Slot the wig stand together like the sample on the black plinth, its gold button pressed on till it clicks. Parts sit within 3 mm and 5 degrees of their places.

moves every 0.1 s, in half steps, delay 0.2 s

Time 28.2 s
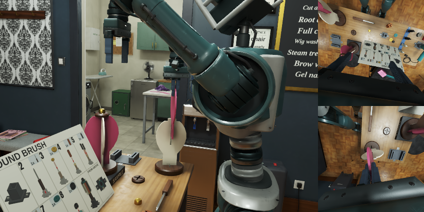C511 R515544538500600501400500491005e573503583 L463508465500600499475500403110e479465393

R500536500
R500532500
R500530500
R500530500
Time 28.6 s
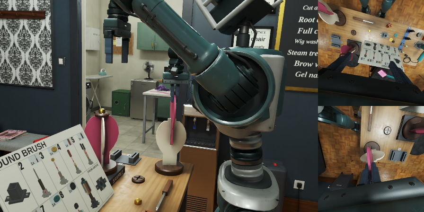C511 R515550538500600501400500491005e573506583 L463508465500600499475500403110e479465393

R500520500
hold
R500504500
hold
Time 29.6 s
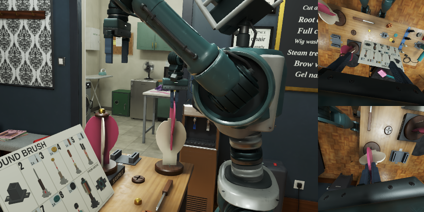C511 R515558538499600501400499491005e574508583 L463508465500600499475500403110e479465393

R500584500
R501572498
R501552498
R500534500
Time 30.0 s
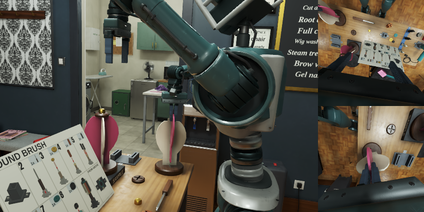C511 R515574538499600501400499491005e574511584 L463508465500600499475499403110e479465393

R500520500498496499500
R500512500497494501500
R498510499497500501500e502510501
R498512499498508499500
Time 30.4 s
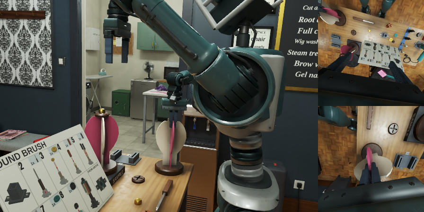C511 R515578538499600501401499490005e573511584 L463508465500600499475500403110e479465393

R498512499498506499500
R500508500497500501500
R500508500
hold
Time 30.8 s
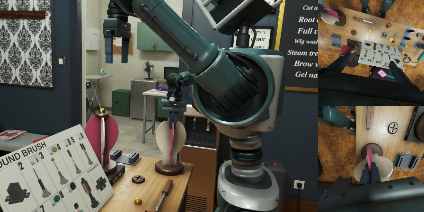C511 R515580538499600501400499492005e573512584 L463508465500600499475500403110e479465393

R498504499498500499500
hold
R500502500
hold
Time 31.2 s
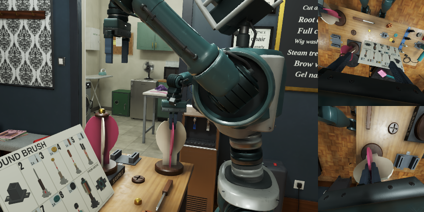C511 R515580538499600501400499492005e572512584 L463508465500600499475499403110e479465393

L499500497
R500508500 L495500478
R500514500 L489500453
R498514499 L481500432
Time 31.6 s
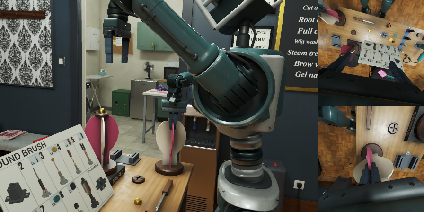C511 R515581538499600501400499492005e573512584 L462508462500600499475499403110e479466391

R498512499 L479500422502500501500
R500510500 L483502437e507508442
R500508500497500501524 L487502457
R500506500 L494500480
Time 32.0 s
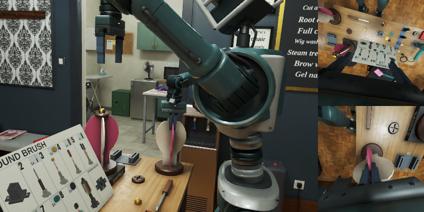C511 R514581538500600501400500492005e572512584 L459508449500600501475501403110e479468378

hold
R500498500
R500494500500500500540
R500472500500500500540
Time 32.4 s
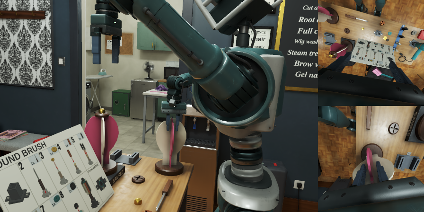C511 R515582538499600500400499492029e573512584 L458508446500600500475500403110e480469375

R499444502500500500534
R499416502
R498402499500498500500
R490416493500486500500
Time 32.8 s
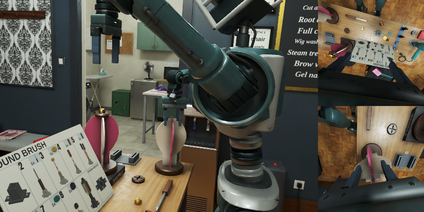C511 R514571538499600500400499492065e574511584 L458508446500600500475500403110e480468376

R478438486501472498500
R464460477501464498500
R455476468500462500500
R451490464500462500500e430462490
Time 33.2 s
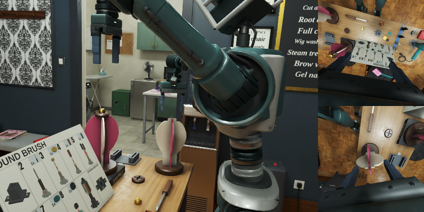C511 R510557535499600500403499475072e568506583 L458508446500600500475500403110e480468376

R448498465500462500500e430462485
R450504466500462500500
R450508466498462499500
R451512464498462499500
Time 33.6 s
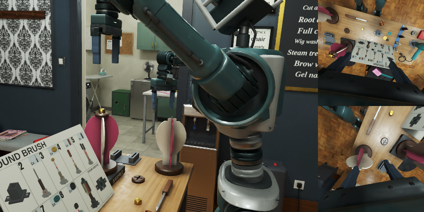C511 R500556528499600500414500449072e553498581 L458508446500600500475500403110e480469376

R452518465500462500500
R453522468499462502500
R453526468499462502500
R457532469500462500500 L500500500
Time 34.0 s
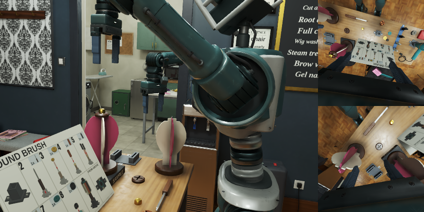C511 R489559521500600500431500427072e540497576 L458508446500600500475500403110e480469376

R460536473500462500500e450504475
R465544475500462500500
R472550480500462500500
R484562488500466500500
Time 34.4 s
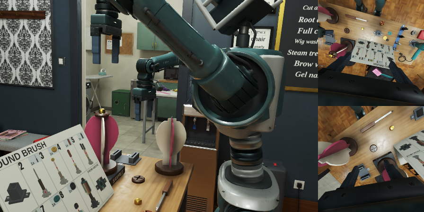C511 R481567515500600500454500411072e528498571 L458508446500600500475500403110e480469376

R492574494499474502500
R496590498499486502500
R498602499e481542493
R500610500e477548487
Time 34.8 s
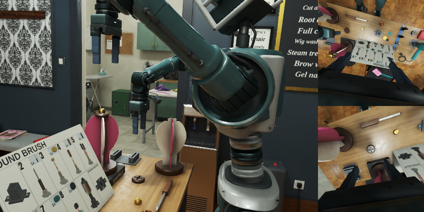C511 R478582513500600500472499404072e523506569 L458508446500600500475500403110e480469376

R500610500500500500500e479552488
R503604499e481554485
R503598499e484550486
R500578500e485542484
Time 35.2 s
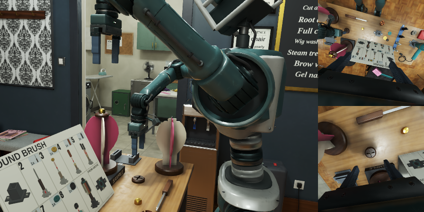C511 R478605513500600500472500404072e518516566 L458508446500600500475500403110e480469376

R500554500
R500526500
R500508500
hold
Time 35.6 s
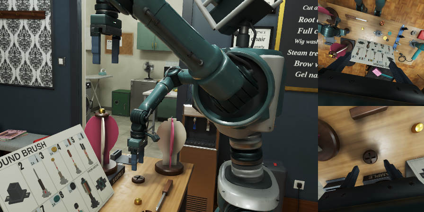C511 R478618513500600499472500404072e516523564 L458508446500600500475500403110e480469376

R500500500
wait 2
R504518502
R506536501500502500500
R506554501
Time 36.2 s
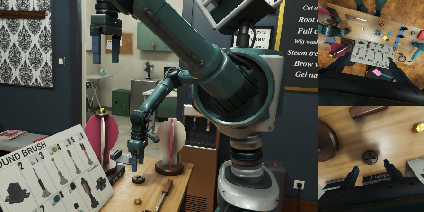C511 R478619513500600500472500404072e516524564 L458508446500600500475500403110e480469376

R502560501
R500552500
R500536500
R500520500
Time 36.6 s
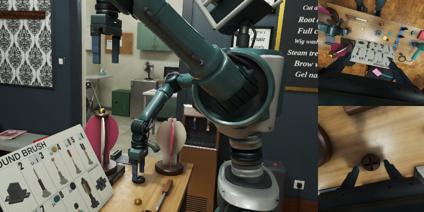C511 R479630513500600500471500404072e515531561 L458508446500600500475500403110e480469376

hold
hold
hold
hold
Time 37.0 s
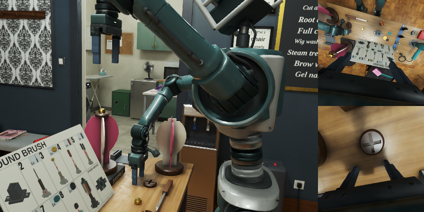C511 R479633513500600500471500404072e515532561 L458508446500600500475500403110e480469376

R500474500
R500448500
R498432499500502500500
R501434498
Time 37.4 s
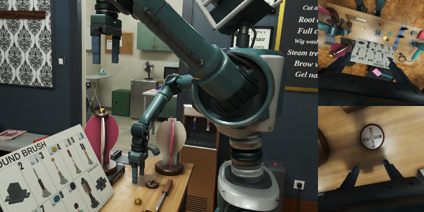C511 R479628513500600500471499404072e516529562 L458508446500600500475500403110e480469376

R500446500
R500462500
R500480500e499480502
Re496488498
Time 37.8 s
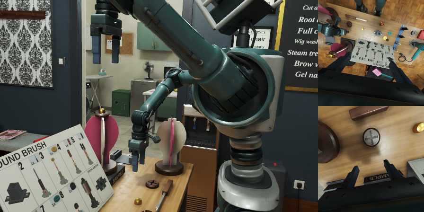C511 R479616513500600500470500405072e517523565 L458508446500600500475500403110e480469376

hold
hold
hold
hold
hold
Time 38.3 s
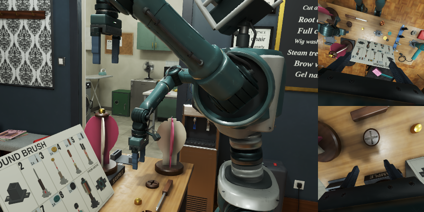C511 R479615513500600500470500405072e517521565 L458508446500600500475500403110e480469376

R525502485
R552504469502502501500
R572514458
R574524455500504500500
R552550469
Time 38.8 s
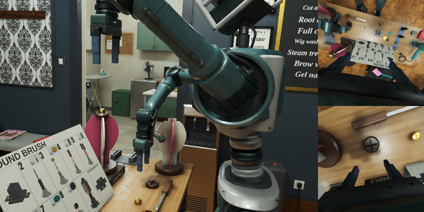C511 R488617507500600500469500405072e517523565 L458508446500600500475500403110e480469376

R524572487
R505572498
R500554500
R500528500
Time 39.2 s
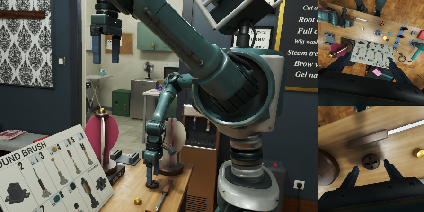C511 R495629503500600500468500405072e516532562 L458508446500600500475500403110e480469376

hold
R499500502
hold
hold
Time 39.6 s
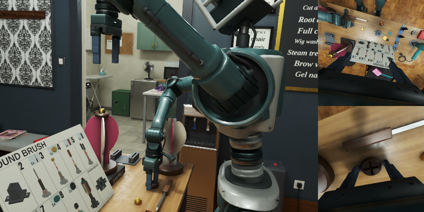C511 R495633503500600500468500405072e516534561 L458508446500600500475500403110e480469376

hold
R500500500500500500460
R500500500500500500460
R500500500500500500460
R500500500500500500460
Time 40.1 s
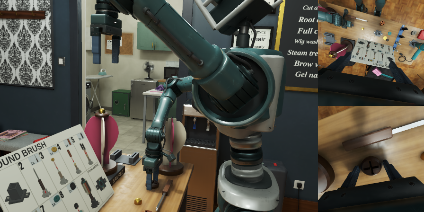C511 R495633503500600500468500405057e516534561 L458508446500600500475500403110e480469376

R500500500500500500490
R500500500500500500490
R500486500500500500490
R500462500
R500434500
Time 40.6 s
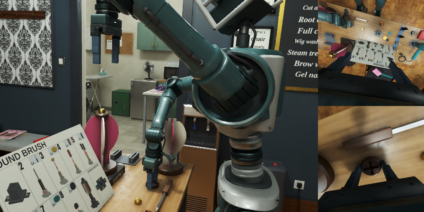C511 R495633503500600500468500405056e516534561 L458508446500600500475500403110e480469376

R501410498e503440517
R498398499e506436516
R498394499e513438519
R500396500e516440518
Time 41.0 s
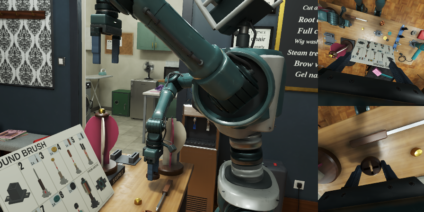C511 R495617503500600500468500405056e517523565 L458508446500600500475500403110e480469376

R502396501500496500500
R502398505501492498500
R506396511501486498500
R511400520501484498500
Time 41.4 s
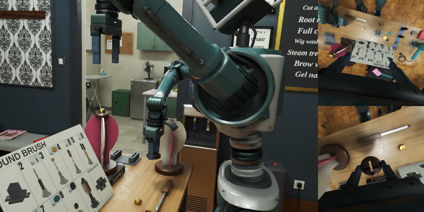C511 R495595503499600500470500405056e521510569 L458508446500600500475500403110e479468376

R515404534500484500500
R519412544500484500500
R525416556500484500500
R529428566501484498500e592484534
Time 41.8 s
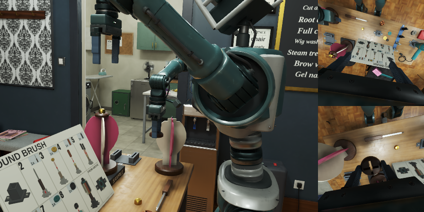C511 R498574509499600500481500402056e534501575 L458508446500600500475500403110e479468376

R534438575501484498500e600498531
R538452581501484498500e607516530
R540466589501484498500
R540486591501484498500
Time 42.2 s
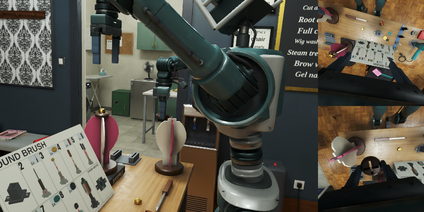C511 R504559523499600500493500400056e555501582 L458508446500600500475500403110e480469376

R539506588500484500500
R528524568502486501500
R517536539503490499500
R508532517
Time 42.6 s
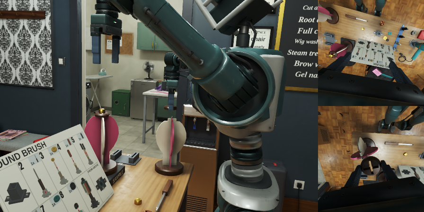C511 R513557541499600499505499400056e576511583 L458508446500600500475500403110e480469376

hold
R499504502500500500500
hold
hold
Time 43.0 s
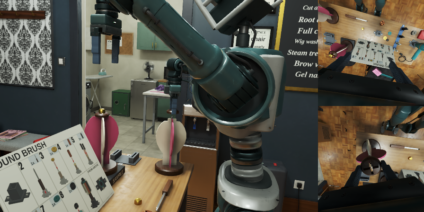C511 R514562545500600501508501400056e578512583 L458508446500600500475500403110e480469376

hold
R497512501
R497522501
R497518501
hold
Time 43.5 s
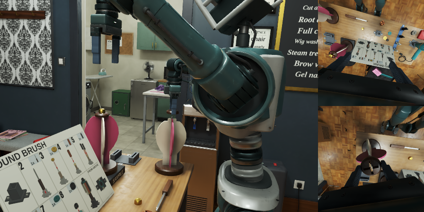C511 R514564545500600500508500400056e578513583 L458508446500600500475500403110e480469376

R500500500
hold
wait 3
R500504500
R502508501
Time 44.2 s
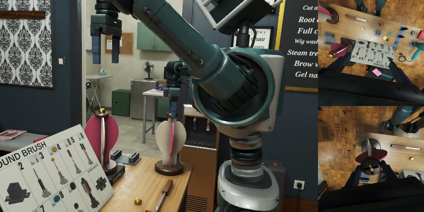C511 R514565545500600501508501400056e578513583 L458508446500600500475500403110e480469376

R502512501
R500514500
R500514500
R500512500
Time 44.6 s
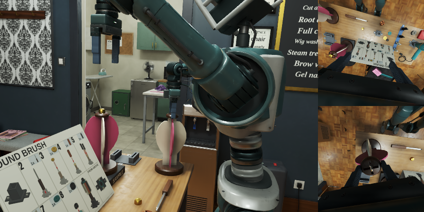C511 R514568545500600501508501400056e578513583 L458508446500600500475500403110e480469376

R500508500500492500500
R500506500500486500500
R500506500500496500500
R500506500500510500500
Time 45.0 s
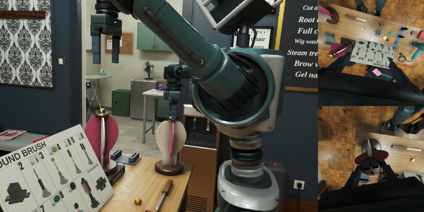C511 R514569545500600501513501401056e578513583 L458508446500600500475500403110e480469376

R502506501500514500500
R502506501498510499500
R500508500498504499500
R500508500498496499500
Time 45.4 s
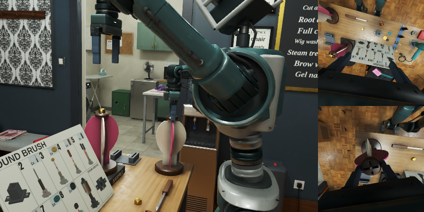C511 R514570545500600501506501400056e579514583 L458508446500600500475500403110e480469376

hold
hold
hold
hold
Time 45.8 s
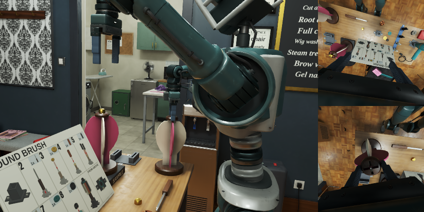C511 R514570545500600500508500400056e579514583 L458508446500600500475500403110e480469376

R502510501500500500500 L494498475
R502516501 L487496448
R500516500 L479492420
R499512502 L475490405e521516435
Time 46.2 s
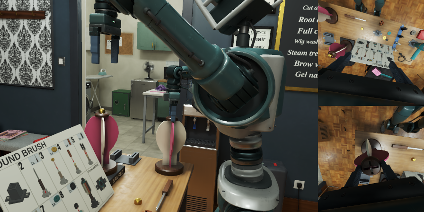C511 R514571545500600500508500400056e579514583 L456507441500600500475500403110e480470371

R499504502 L473488400
R501502503500500500513 L475488401
R501500503 L475494405e523522445
R500496500 L477500410e532512451
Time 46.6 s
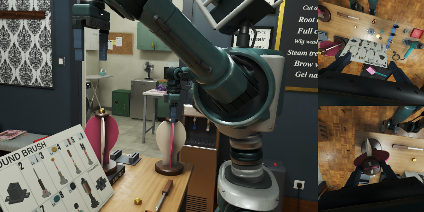C511 R514572545499600501508501400060e579514583 L451505421500600501475501403110e484475357

R501472498 L484512433e526508463
R499446497500500500472 L491520463
R496424494 L496516485
R492422483
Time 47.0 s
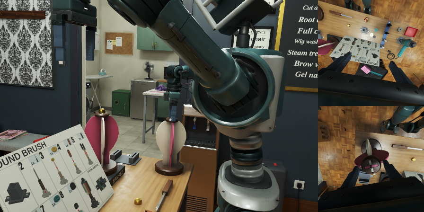C511 R514566545499600501508501400066e579514583 L447507406500600501475500403110e489477349

R484448458e449464501 L500500500
R474484431e426450499
R468520417e408456495
R466542412e394466486
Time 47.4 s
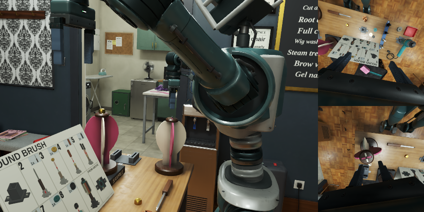C511 R510556535500600501508501400041e569506584 L447508406500600500475500403110e489478348

R468554412e390476480
R469560413e386484470
R469564415
R470566418
